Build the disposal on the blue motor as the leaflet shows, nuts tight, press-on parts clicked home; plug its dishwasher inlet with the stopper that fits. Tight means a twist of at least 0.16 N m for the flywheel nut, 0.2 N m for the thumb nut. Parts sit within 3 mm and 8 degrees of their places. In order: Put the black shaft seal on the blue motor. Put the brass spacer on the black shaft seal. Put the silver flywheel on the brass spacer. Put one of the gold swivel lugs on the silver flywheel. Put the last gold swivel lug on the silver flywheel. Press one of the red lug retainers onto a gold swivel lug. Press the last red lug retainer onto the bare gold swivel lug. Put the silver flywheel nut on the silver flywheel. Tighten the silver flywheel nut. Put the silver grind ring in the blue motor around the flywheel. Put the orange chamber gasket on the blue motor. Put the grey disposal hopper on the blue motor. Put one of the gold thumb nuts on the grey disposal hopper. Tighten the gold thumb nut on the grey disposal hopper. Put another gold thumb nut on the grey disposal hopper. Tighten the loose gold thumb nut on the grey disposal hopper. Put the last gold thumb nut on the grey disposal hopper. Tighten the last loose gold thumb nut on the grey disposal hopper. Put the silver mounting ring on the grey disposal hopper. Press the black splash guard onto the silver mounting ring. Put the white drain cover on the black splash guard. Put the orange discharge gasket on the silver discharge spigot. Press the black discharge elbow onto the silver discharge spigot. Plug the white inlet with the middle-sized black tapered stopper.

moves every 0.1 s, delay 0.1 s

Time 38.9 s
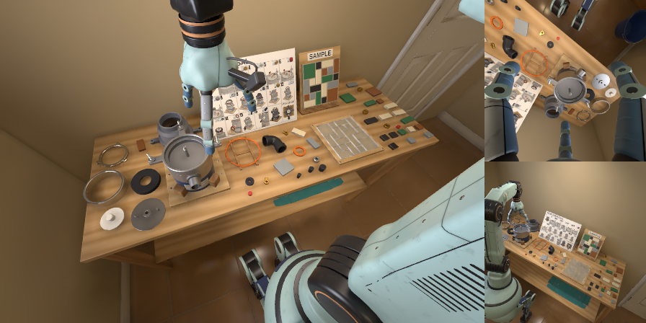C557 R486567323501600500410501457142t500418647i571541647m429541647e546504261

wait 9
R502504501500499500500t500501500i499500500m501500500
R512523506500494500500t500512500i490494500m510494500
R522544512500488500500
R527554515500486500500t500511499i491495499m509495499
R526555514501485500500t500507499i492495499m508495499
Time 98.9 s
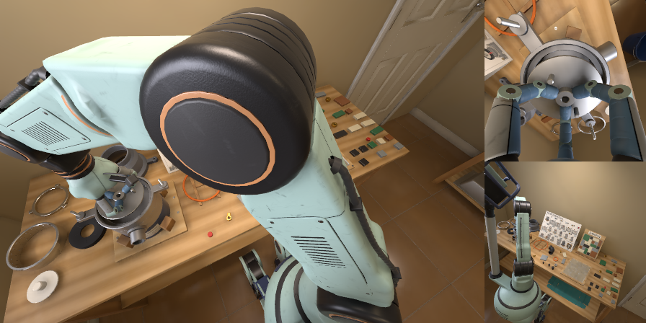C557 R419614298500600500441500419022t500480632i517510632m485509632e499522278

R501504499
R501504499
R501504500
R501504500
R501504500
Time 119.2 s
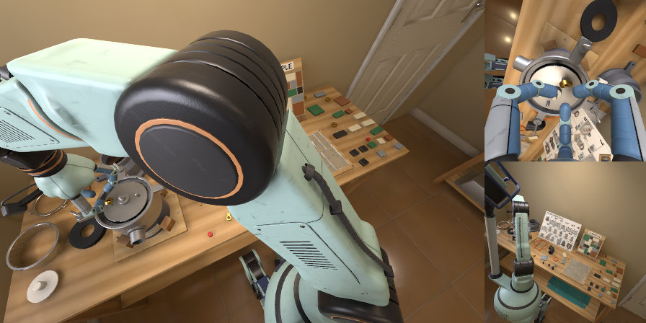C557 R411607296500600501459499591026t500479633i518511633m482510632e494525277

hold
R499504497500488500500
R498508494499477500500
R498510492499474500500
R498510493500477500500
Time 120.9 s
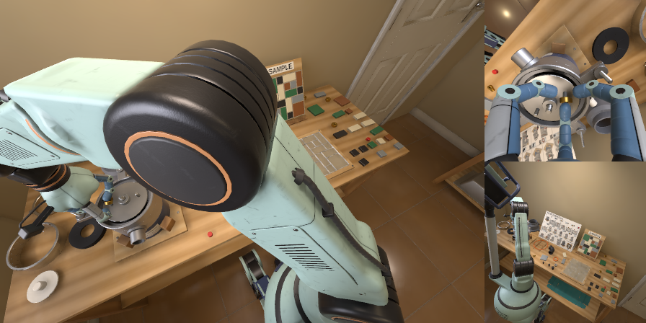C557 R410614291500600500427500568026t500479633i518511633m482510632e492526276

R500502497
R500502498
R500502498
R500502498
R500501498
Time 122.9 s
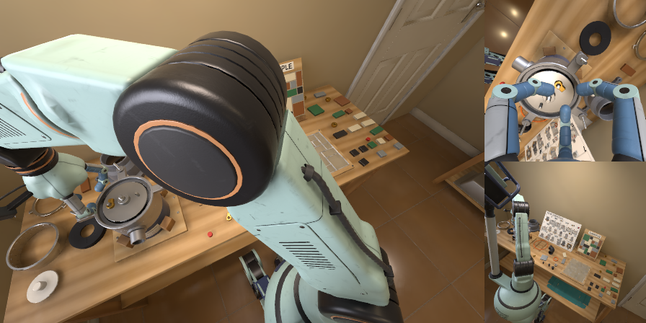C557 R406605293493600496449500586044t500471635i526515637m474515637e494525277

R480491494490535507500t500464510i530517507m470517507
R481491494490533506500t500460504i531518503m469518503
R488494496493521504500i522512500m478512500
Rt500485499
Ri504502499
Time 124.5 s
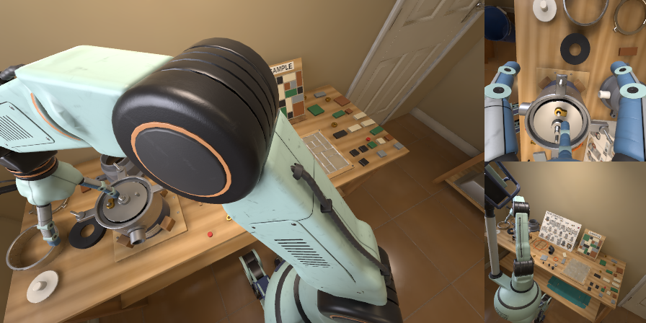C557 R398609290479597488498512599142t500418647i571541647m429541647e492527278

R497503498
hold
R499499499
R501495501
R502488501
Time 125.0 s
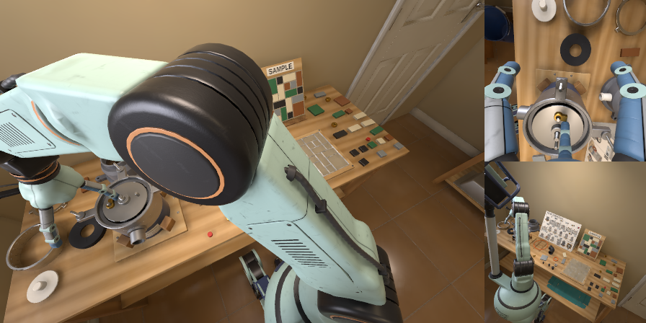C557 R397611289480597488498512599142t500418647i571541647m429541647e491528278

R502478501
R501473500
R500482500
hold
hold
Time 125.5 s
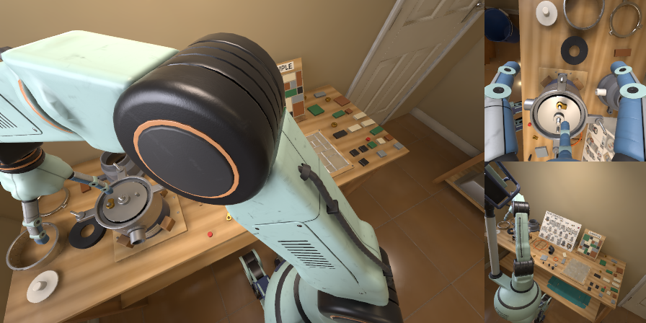C557 R397601290479597488498512599142t500418647i571541647m429541647e493526277

R500500500
R502500500500499499500t500505500i495497500m505497500
R513504504503499494500t500512500i489494500m511494500
R525508507506499489500t500512500
R531509509508499487500t500510500i490495500m509495500
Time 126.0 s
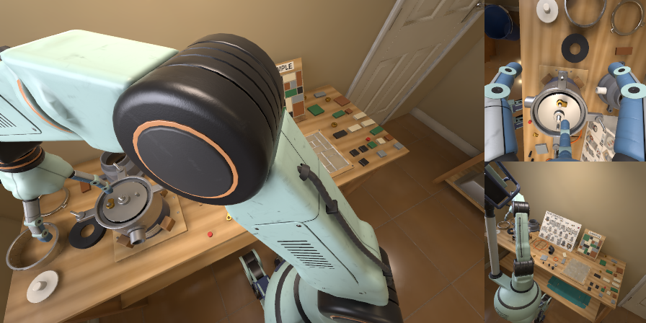C557 R400602290483598490497510599136t500424647i566538647m434538647e493526277

R530509509508499487500t500506500i490494500m509495500
R518506505505500492500t500505500i490494500m510495500
R506502502t500505500i490494500m509495500
R501500501500500499500t500506500i490494500m509495500
Rt500507500i490494500m509494500
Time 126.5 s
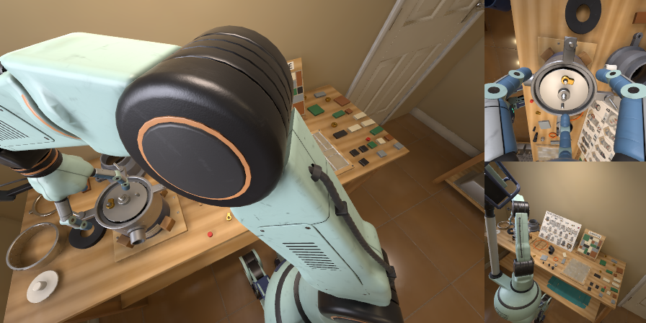C557 R412605294499600500497500600105t500436647i550529647m449530647e495524276

Rt500508499i490494499m510494499
Rt500509500i490494495m510494498
Rt500509500i490494491m510494493
Rt500509500i488493487m510494489
Rt500510497i490494490m511494488
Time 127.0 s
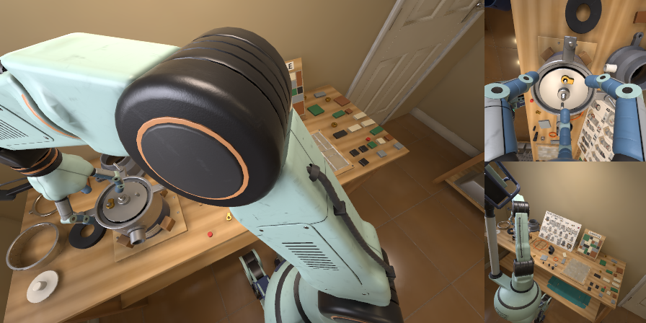C557 R412605294500600499497501600073t500448647i535520642m463521645e494524276

Rt500512492i491495494m510495492
Rt500512489i492496498m510495496
Rt500512489i495497500m507496499
Rt500510493i497498500
Rt500508497
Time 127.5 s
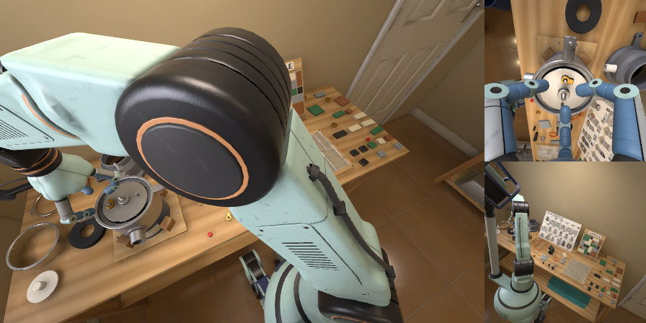C557 R412605294500600499497501600040t500466636i521512633m478513633e494524276

Rt500506499
Rt500505500
Rt500495501i496498498m504497498
R499500499t500496500i505503500m495503500
R495499498499500502500t500491504i516509511m484509511
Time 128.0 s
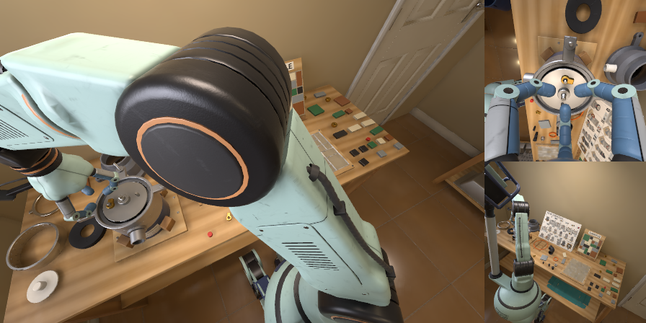C557 R412605294500600499497501600031t500475633i520511632m480511633e494524276

R490498497497500504500t500484512i527515515m473516515
R488498497497500505500t500471512i531518512m469518512
R488497497497500506500t500464509i532519505m467519505
R488497496497500506500t500463503i527516501m473516501
R488497497496500506500i519511499m482511499
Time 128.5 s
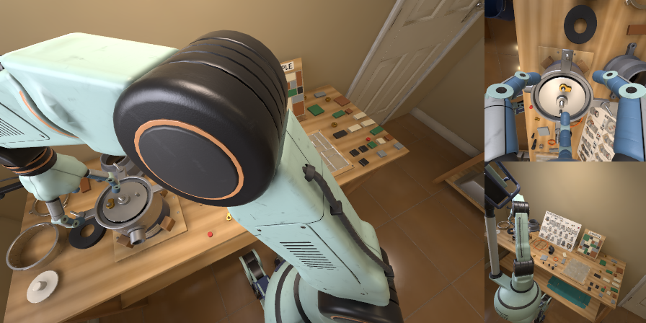C557 R407604292493600495497505600102t500444647i552530647m447530648e494525277

R488498497496500505500i509505499
R488498497497500506500t500496499
R488497496497500506500m499500500
R489497496497500505500
R493498498498500503500
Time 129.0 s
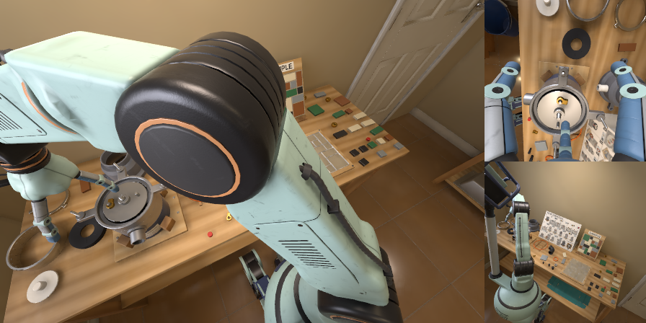C557 R400603290483598489496511599142t500419647i571541647m430541647e493526277

hold
hold
R500500500
R500501500
R500506500
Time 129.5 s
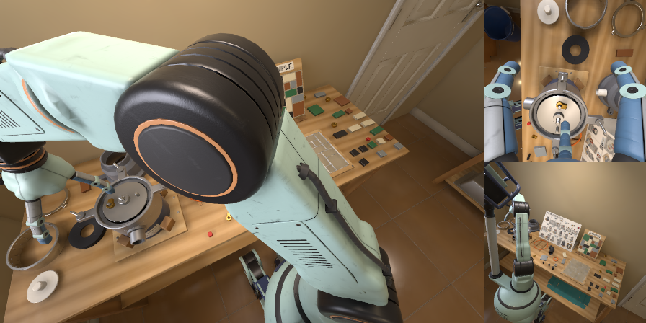C557 R398602290480597487496512599142t500418647i571541647m429541647e493526278

R500511500500500501500
R499514500
R500514500
R500513500
R499512499
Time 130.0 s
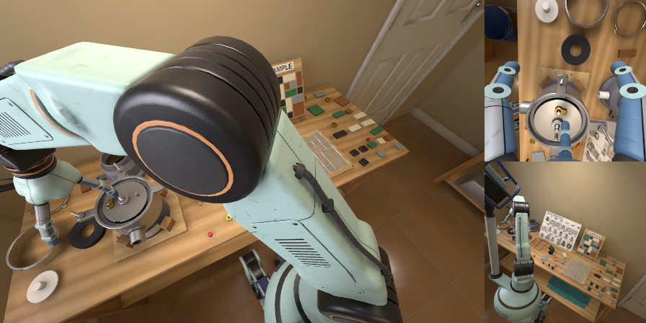C557 R398608290479597487496512599142t500418647i571541647m429541647e492526278

R498508499
R497503498
R497501498
R497501498
R498500499
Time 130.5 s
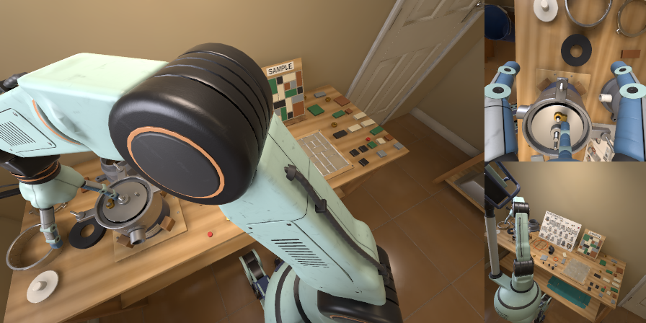C557 R397611289480597487496512599142t500418647i571541647m428541646e491528278

hold
Rm502499501
hold
hold
R500498501
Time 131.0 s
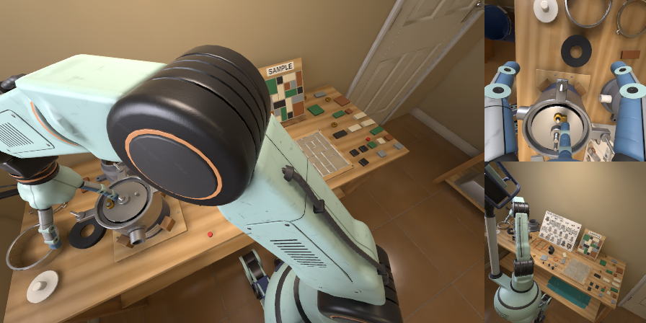C557 R396611289480597487496512599142t500418647i571541647m428541646e490528278

R501494501m502499501
R501487501m501500500
R501480500
R500477500m499501499
R500479500
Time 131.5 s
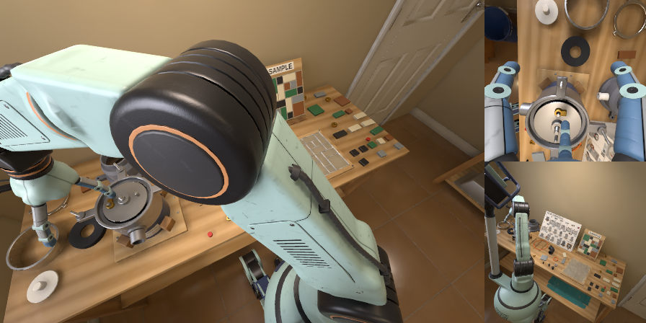C557 R397606289479597487496512599142t500418647i571541647m430540647e492527278

R500487500m499500500
hold
hold
hold
R525494499501501499500t500512500i490494500m511494500
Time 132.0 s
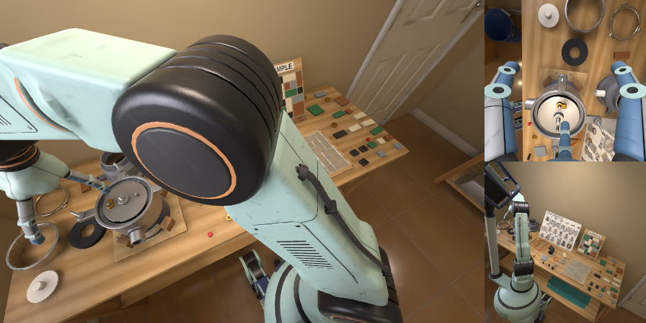C557 R397600289479597487496512599142t500418647i571541647m429541647e493526277

R550488498501502497500
R562483497501502496500t500511500i490495500
R560486497502502496500t500507499i491495499m508495499
R558492498502502496500t500506500i496498500m503498500
R558498498502502495500t500505500i496498500m504498500
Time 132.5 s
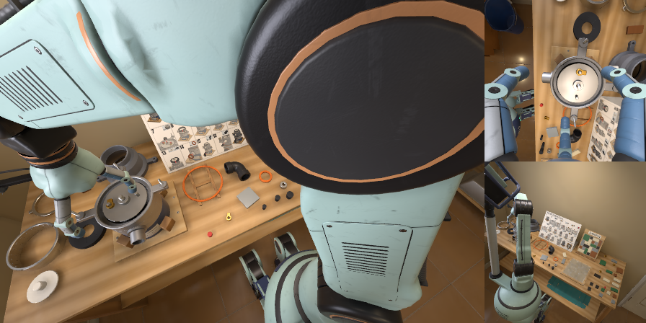C557 R423594288483598491500509600117t500433647i557533647m442533647e513513274

R557511498501502495500t500498501i495497501m505497501
R554524498501502495500t500508501i482489500m519489500
R551532500502502495500t500501500i499499500m501500500
R549537501502502495500t500512500i488493500m513493500
R545542504502502495500t500498499i509505499m491505499
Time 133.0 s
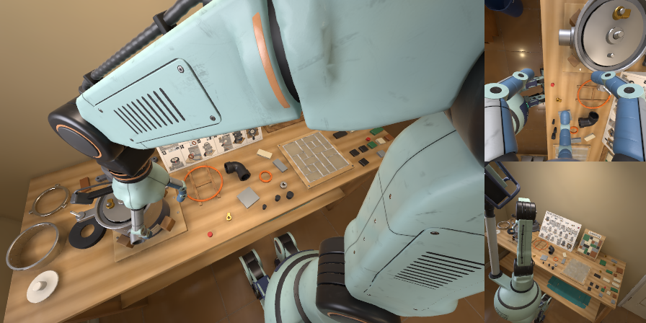C557 R453605288490599494504506600098t500439647i547527647m452528647e533506270

R539546508502502495500
R530550514502503496500
R522552519503503496500
R514553526503502496500t500499500
R508549529503502497500
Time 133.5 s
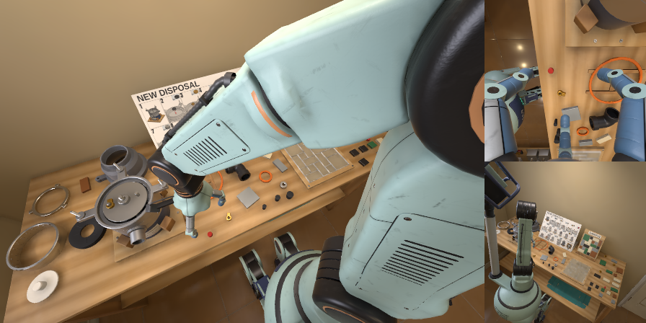C557 R470631295497600498509502600109t500438647i554531646m446531646e531507272

R504530520502501498500
R501510507
hold
hold
hold
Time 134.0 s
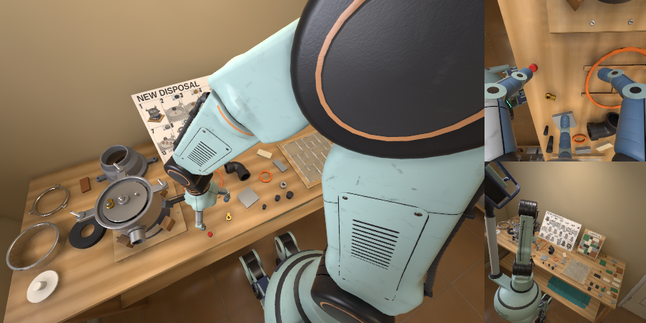C557 R472641301500600500510500600110t500437647i554531646m445531646e521511279

B500495500
B500486500
B500478500
B500475499
B500476499
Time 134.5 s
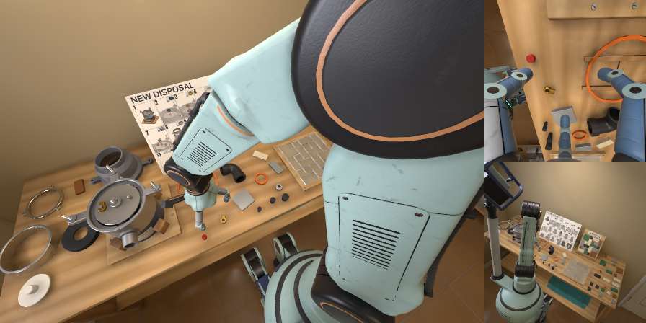C557 R471641301500600500510500600110t500437647i554531646m445531646e520511278

B500481500
R500500500 B500490500
hold
hold
hold
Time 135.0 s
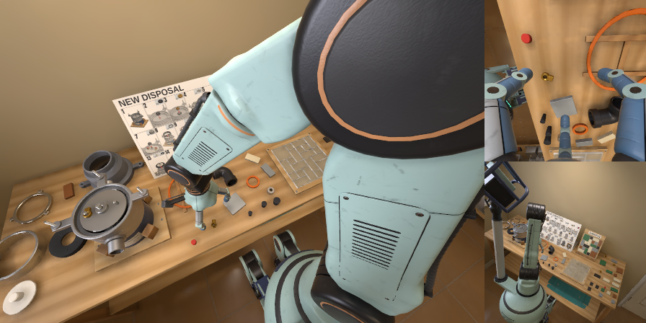C557 R472641301499600500510500600110t500437647i554531646m445531646e522511279

hold
hold
hold
R506497485
R511496472
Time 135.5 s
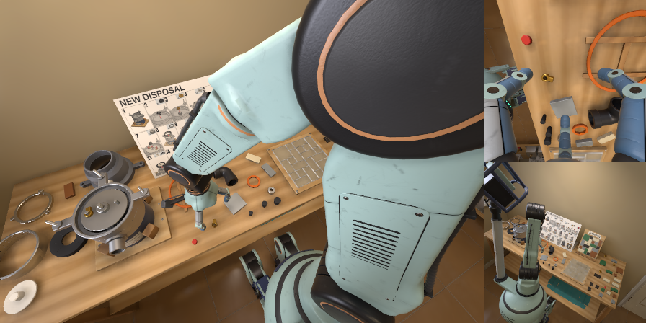C557 R472641301500600500510500600110t500437647i554531646m445531646e522511278

R510501474
R506509484
R502508493
R501503498
hold
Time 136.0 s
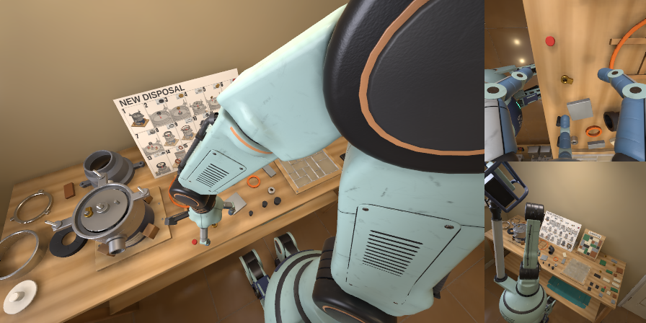C557 R476643291500600500510500600110t500437647i554531646m445531646e524510275

hold
R500503500500498499500t500507500i494497500m506497500
R500505500500495499500t500513500i489494500m511494500
R500506500500494500500i489494500m511494500
R500506500500494500500i489494500m511494500
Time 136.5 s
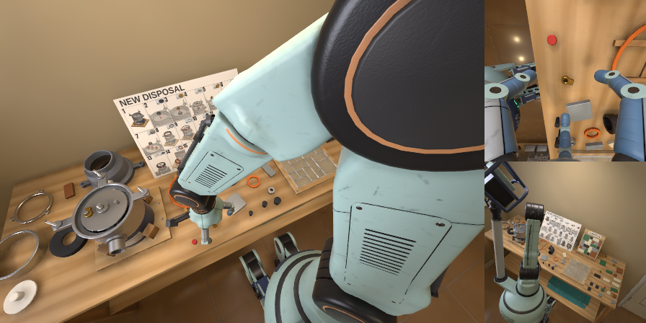C557 R476644291500600500505500600094t500446647i548528646m452528646e523510276

R500505500500494500500t500503500i489494497m511494497
R500505501500494500500t500503500i490494493m511494493
R501507501500494500500t500505500i489494489m511494489
R501510500500494500500t500511493i489494489m511494489
R500517500t500512491i490494493m510494493
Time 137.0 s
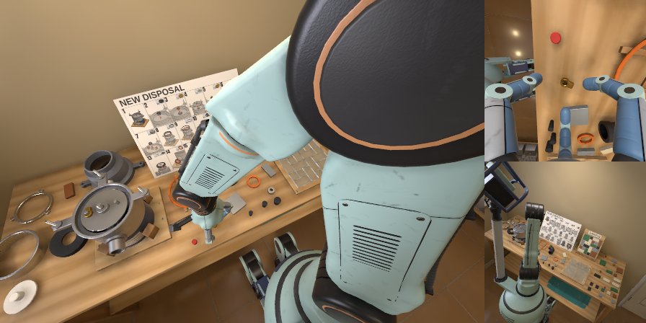C557 R476648291500600500494500600063t500453647i531518638m469518638e520511277

R500524500t500511488i491494496m509494496
R501524500t500512491i494496499m506496499
R501518500500500500500i495497499m505497499
R500509500t500507498
Rt500505500
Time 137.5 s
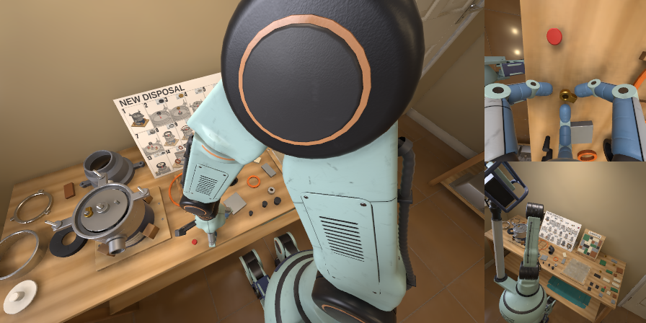C557 R476658291501600500492500600034t500472633i520511633m480511633e511516282

Rt500504500
Rt500499501
Rt500506499i496498500m504498500
hold
Rt500506499i496498500m504498500
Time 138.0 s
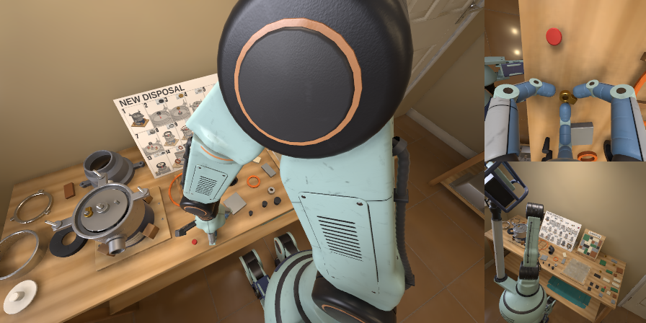C557 R476658291500600500492500600026t500477633i518510632m482510632e511517282

Rt500504500i496498500m504498500
Rt500503500i496498500m504498500
Rt500503500i496498500m504497500
Rt500504500i496497500m504497500
Rt500504500i501500500m499500500
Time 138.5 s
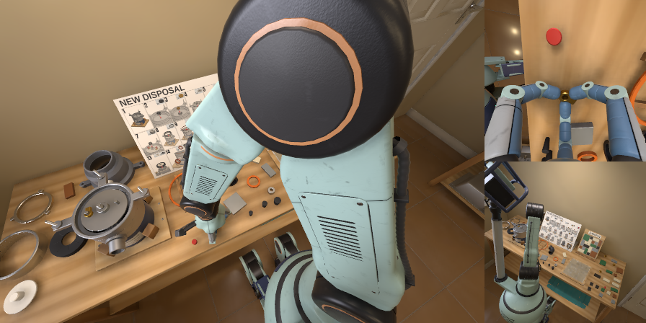C557 R476658291500600500492500600015t500483633i513508633m487507633e511517282

Rt500501499i498499498m503499498
R500501500t500502498i495498496m506497496
Ri494497496
R500501500t500503498i494497497
hold
Rm506498497
Rt500502499
Ri494498497
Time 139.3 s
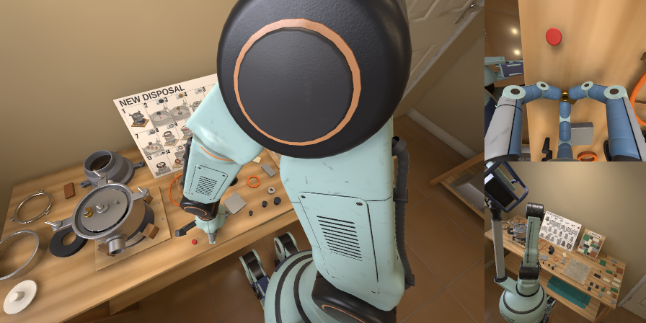C557 R476658291500600500492500600014t500485632i513507632m487507633e511517282

R500501500
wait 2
R500495500500499500500
R498488499500495500500
R495478497500482500500
R490468496500468500500
R486462496499459500500
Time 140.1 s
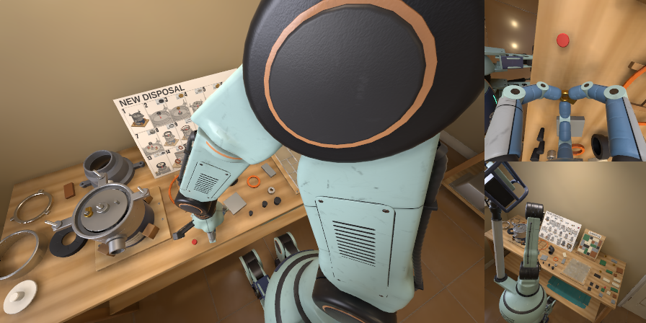C557 R475651291500600500474500596014t500485632i513507633m487507633e515514280

R484458496499453500500
R482458497500450500500
R480459498500450500500
R477460500500449500500
R475462501500450500500
